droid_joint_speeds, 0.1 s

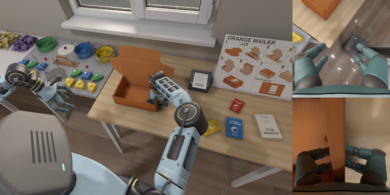R joints 97 15 -118 63 -73 69 -45, 576 -101 4, 3 0 -100, -1 -100 0, 3, tips 19 -10 105, 19 9 105, -19 10 106, -19 -9 105. L joints 129 95 -104 132 -62 86 -101, 348 258 215, 16 -44 -88, -81 -58 14, 71, tips 18 43 129, 19 -43 129, -19 -43 129, -19 43 129. Torso joints 613. Base. Camera 60 -249 821, 54 23 -81, 30 -95 -7

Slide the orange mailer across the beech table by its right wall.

[-0.03, -0.04, 0.03, -0.10, 0.01, 0.03, -0.10, 1.00, 0.000, 0.000, 0.000, 0.000, 0.000, 0.000, 0.000, 0.000, 0.000, 0.000, 0.000, 0.000, 0.00, 0.02, 0.01, 0.01, 0.00, 0.01, 0.00, 0.36, 0.000, 0.000, 0.000, 0.000, 0.000, 0.000, 0.000, 0.000, 0.000, 0.000, 0.000, 0.000, 0.000, 0.000, 0.000, 0.00]
